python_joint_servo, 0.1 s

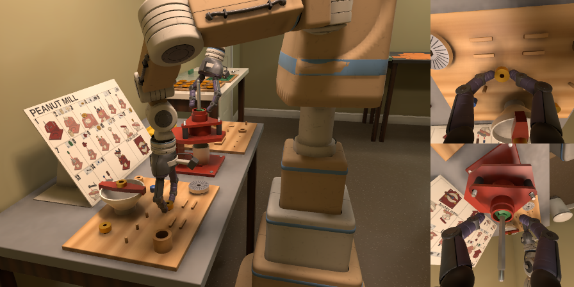R joints 95 10 -95 111 -65 -14 39, 357 4 209, 21 36 -91, -86 50 0, 63, tips 0 -41 146, 0 39 147. L joints 86 37 -123 95 -54 -8 55, 366 301 30, 1 0 -100, 4 100 0, 24, tips 0 20 145, 0 -20 146. Torso joints 519. Base. Camera 65 969 478, 23 -90 -37, -97 -24 -2
right.servo_j([1.656, 0.179, -1.663, 1.942, -1.140, -0.252, 0.682])
right.gripper.move(0.063)
right.move_thumb(0.000, -0.041, 0.146)
right.move_index(0.000, 0.039, 0.147)
left.servo_j([1.498, 0.643, -2.140, 1.667, -0.945, -0.138, 0.960])
left.gripper.move(0.024)
left.move_thumb(0.000, 0.020, 0.145)
left.move_index(0.000, -0.020, 0.146)
torso.move(0.519)
base.move(0.000, 0.000, 0.000)

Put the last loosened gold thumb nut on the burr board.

right.servo_j([1.625, 0.162, -1.682, 1.910, -1.119, -0.279, 0.654])
right.gripper.move(0.064)
right.move_thumb(0.000, -0.040, 0.146)
right.move_index(0.000, 0.040, 0.147)
left.servo_j([1.497, 0.643, -2.141, 1.667, -0.944, -0.139, 0.960])
left.gripper.move(0.036)
left.move_thumb(0.000, 0.028, 0.145)
left.move_index(0.000, -0.027, 0.146)
